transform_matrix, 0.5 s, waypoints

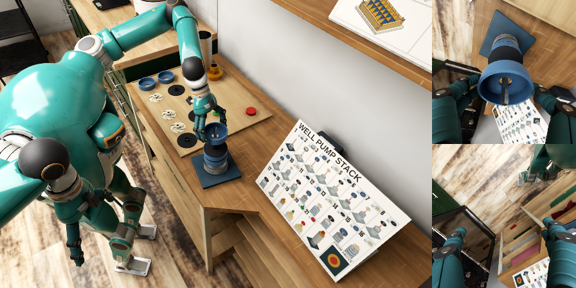R 254 -360 1135, 0 -1 -100, 0 100 -1, 126, tips 0 -75 146, 12 74 147, -12 74 147. L 478 69 1011, 28 -21 -94, 58 81 -1, 81, tips 0 52 145, 12 -46 146, -12 -46 147. Base. Camera 558 -613 1730, -7 66 -75, 99 10 -1
right matrix: -1.000 0.003 0.001 0.254 0.003 1.000 -0.006 -0.360 -0.001 -0.006 -1.000 1.135; gripper: 0.126; thumb: 0.000 -0.075 0.146; index: 0.012 0.074 0.147; middle: -0.012 0.074 0.147
left matrix: -0.762 0.583 0.284 0.478 0.544 0.813 -0.210 0.069 -0.353 -0.006 -0.936 1.011; gripper: 0.081; thumb: 0.000 0.052 0.145; index: 0.012 -0.046 0.146; middle: -0.012 -0.046 0.147
base: 0.000 0.000 0.000

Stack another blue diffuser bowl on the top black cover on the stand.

right matrix: -1.000 0.000 0.001 0.254 0.000 1.000 -0.001 -0.359 -0.001 -0.001 -1.000 1.135
left matrix: -0.756 0.591 0.282 0.478 0.554 0.807 -0.205 0.069 -0.349 0.001 -0.937 0.958; gripper: 0.066; thumb: 0.000 0.036 0.145; index: 0.012 -0.035 0.145; middle: -0.012 -0.033 0.146
